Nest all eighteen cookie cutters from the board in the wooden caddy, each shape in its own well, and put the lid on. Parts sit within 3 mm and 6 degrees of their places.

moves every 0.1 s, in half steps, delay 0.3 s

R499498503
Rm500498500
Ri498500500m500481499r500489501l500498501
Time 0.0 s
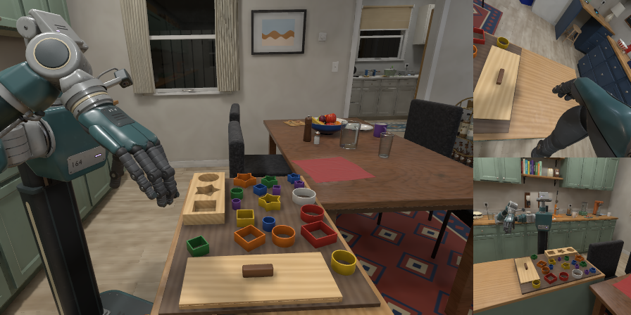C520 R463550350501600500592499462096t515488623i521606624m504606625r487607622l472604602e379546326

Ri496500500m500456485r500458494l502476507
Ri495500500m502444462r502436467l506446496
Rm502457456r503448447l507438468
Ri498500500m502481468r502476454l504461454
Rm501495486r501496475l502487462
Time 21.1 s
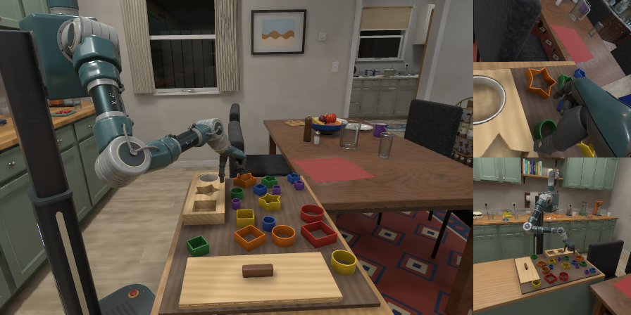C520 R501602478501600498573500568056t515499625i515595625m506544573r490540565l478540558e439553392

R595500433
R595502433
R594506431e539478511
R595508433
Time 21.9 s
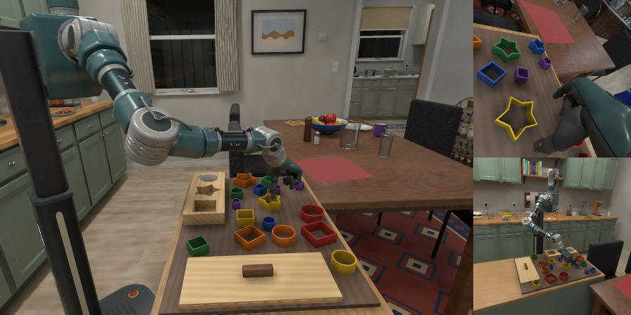C520 R543603448501600499573501568056t515499625i515595625m506543574r490540566l479539559e458538389

R530504477
R513500490
R501498497500500500500
hold
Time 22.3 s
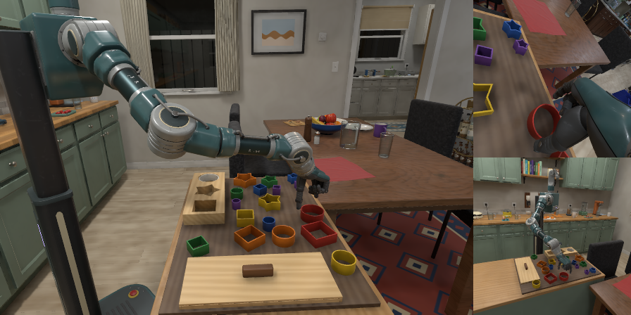C520 R560605437501600499573500568056t515499625i515595625m506543574r490540566l479539559e466537397

hold
hold
hold
hold
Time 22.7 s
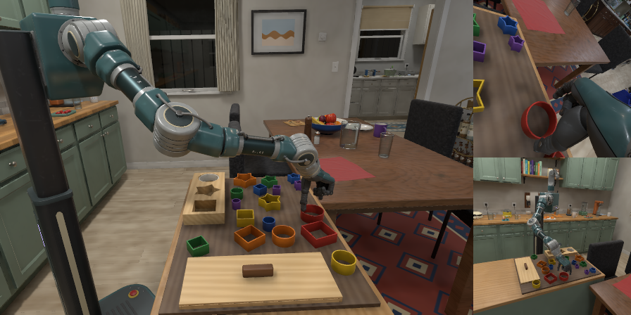C520 R562605436501600499573500568056t515499625i515595625m506543574r490540566l479539559e467537399

R497496499
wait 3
R496514500
R497528499
R498532501
R498524501t500501500i500497500
R496514500t500507500i500492500
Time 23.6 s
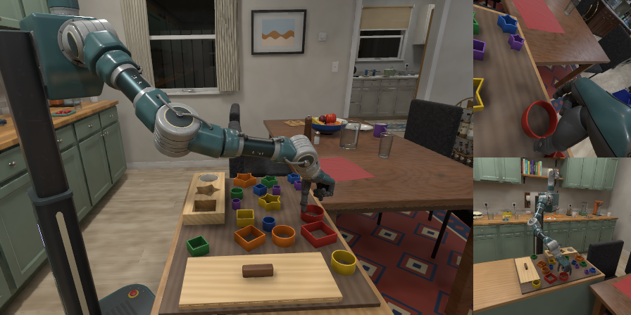C520 R562608436501600499573500568056t515499625i515595625m506543574r490540566l479539559e467538400

Rt500510500i500488500
Rt500510500i500495500
Rt500498500i500499500
Rt500502500i501495500r500500499
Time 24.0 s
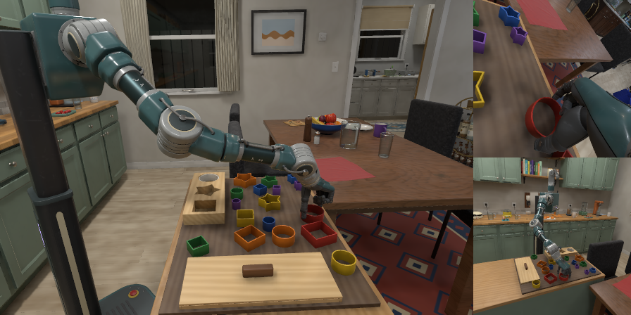C520 R562612436501600499573500568049t515502625i515590625m506543574r490540566l479539559e468540404

Rt500506500i501489500m500500497r500500497l500500498
Rt500511500i501488500
R496494500t500511500i500490500m500500497r500500497l501500497
R496484500t500513500i500488500m500500497r500500497
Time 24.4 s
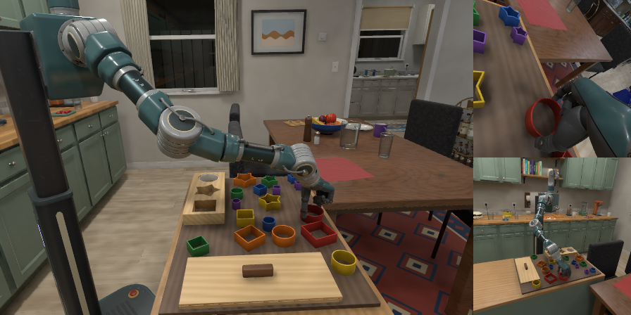C520 R562612436501600499573500568047t515503625i515587625m506543574r490540566l479539559e468540404

R496472500m500500497l501501498
R497458499m500500497r500500497l500500498
R494448501m500500497l500500498
R480454510
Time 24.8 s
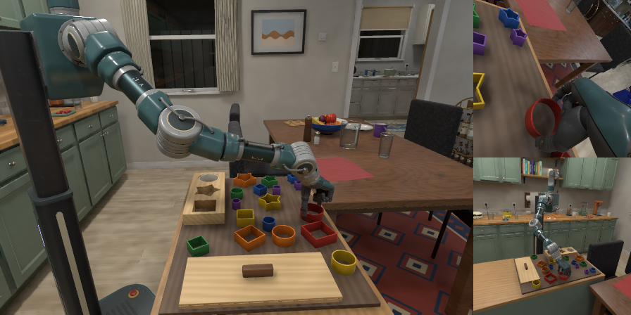C520 R562610436501600499573500568046t515504625i515586625m506544570r490540562l479539556e468540403

R462466523m500500497r500501497l500501498
R438478540
R420482553
R406490561m500501498r500501498l500501498
